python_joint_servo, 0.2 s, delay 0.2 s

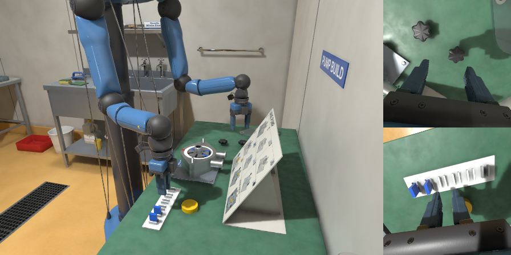R joints 10 8 89 0 -97 -30, 481 -287 86, 0 1 -100, -33 94 1, 22. L joints 10 4 99 0 -102 -46, 456 284 114, 1 0 -100, 58 81 0, 66. Torso joints 819. Base. Camera 995 -783 596, -57 72 -38, 79 62 -2
right.servo_j([0.181, 0.142, 1.546, 0.008, -1.692, -0.518])
right.gripper.move(0.022)
left.servo_j([0.181, 0.071, 1.723, 0.000, -1.788, -0.800])
left.gripper.move(0.066)
torso.move(0.819)
base.move(0.000, 0.000, 0.000)

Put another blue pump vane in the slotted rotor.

right.servo_j([0.271, 0.185, 1.432, -0.001, -1.616, -0.662])
